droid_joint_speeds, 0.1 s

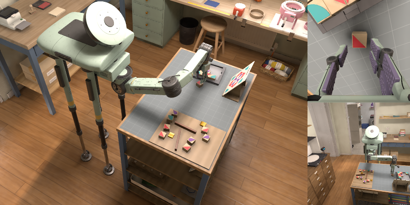R joints 6 112 -85 90 -67 95 19, 616 358 76, -1 1 -100, 92 -39 -1, 46. Torso joints 580. Base. Camera 1000 -1073 1455, -30 59 -75, 88 48 2

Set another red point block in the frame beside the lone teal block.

[0.00, 0.00, 0.00, 0.00, 0.00, 0.00, 0.00, 0.62, 0.000, 0.000, 0.000, 0.00]
